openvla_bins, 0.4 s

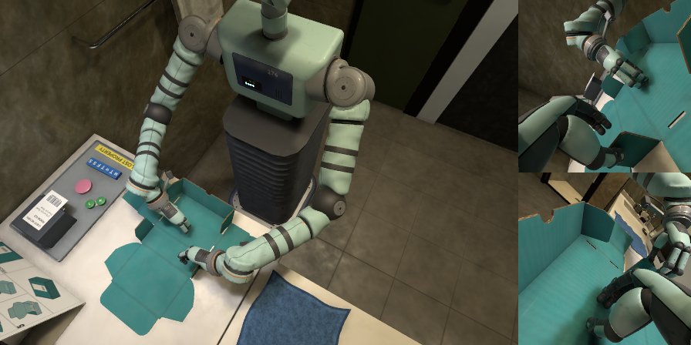R -248 165 973, 3 49 87, 71 61 -37, 24, tips 14 21 103, 18 57 105, 3 58 105. L -187 259 860, -34 55 77, 86 50 3, 31, tips 13 -17 105, 17 -60 105, 3 -61 105. Base. Camera 1757, -2 -49 -87

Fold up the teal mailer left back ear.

128 128 128 128 128 128 88 128 128 128 128 128 128 128 128 128 100 115 142 128 128 128 93 128 128 128 128 128 128 128 128 128 128 128 128
